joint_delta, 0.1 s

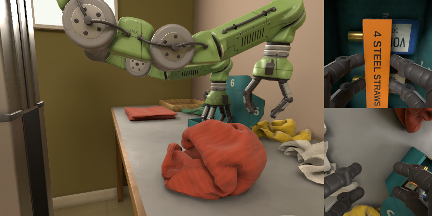R joints 8 19 45 50 125 155 -19, 592 -231 150, 0 16 -99, -64 76 13, 40, tips 19 -28 146, 18 28 146, -18 27 146, -18 -28 146. L joints -25 26 31 41 41 -121 -109, 575 -27 45, 0 0 -100, 100 9 0, 28, tips 18 21 147, 18 -24 146, -18 -23 146, -18 22 146. Torso joints 771. Base. Camera 148 -660 241, 30 94 -16, 95 -30 0

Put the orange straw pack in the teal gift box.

R511523532425550468391493t500504501i500496501m500495501r500504501 L501506464526493512493485t500495498i500508498m500508498r500493498 T501 B500500500
